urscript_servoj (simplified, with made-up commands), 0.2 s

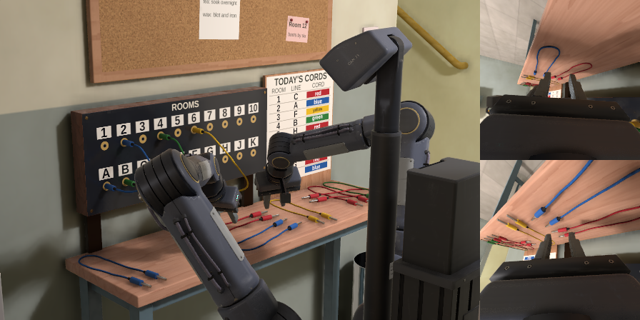R joints -16 9 1 104 -60 62 70, 492 -270 84, 48 -40 -78, 53 84 -11, 34. L joints 1 25 42 98 -18 36 -20, 471 -71 95, 32 -63 -71, 89 46 0, 36. Torso joints 255. Base. Camera -701 1008 630, 70 -67 -24, -69 -72 0
right: servoj([-0.2877, 0.1535, 0.0155, 1.8192, -1.0446, 1.0758, 1.2241])
right: rq_move(177)
left: servoj([0.0166, 0.4446, 0.7371, 1.7044, -0.3203, 0.6265, -0.3444])
left: rq_move(171)
set_torso([0.255])
set_base([0.000, 0.000, 0.0000])

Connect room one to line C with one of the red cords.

right: servoj([-0.3057, 0.2476, -0.0069, 1.7462, -1.0979, 1.1375, 1.4003])
left: servoj([0.0146, 0.4440, 0.7362, 1.7035, -0.3210, 0.6281, -0.3420])
set_base([0.000, 0.000, -0.0002])
